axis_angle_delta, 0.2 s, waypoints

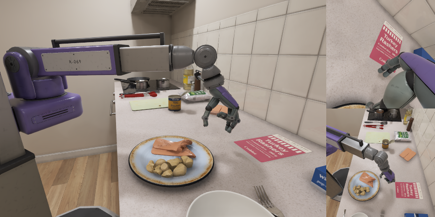R 251 -646 85, -28 15 -95, 48 -84 -27, 65, tips 15 8 122, 23 88 123, 6 88 123, -8 32 79, -18 32 71. Camera -294 -743 324, 82 47 -32, 49 -87 -1

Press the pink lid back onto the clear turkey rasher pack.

position: 4.9 -5.7 -1.1; rotation: -0.84 0.27 0.48 12.8; gripper: 6.6; thumb: 0.0 0.0 0.0; index: 0.0 0.1 0.0; middle: 0.0 0.0 0.0; ring: 0.0 0.0 -0.1; little: 0.1 0.0 0.0
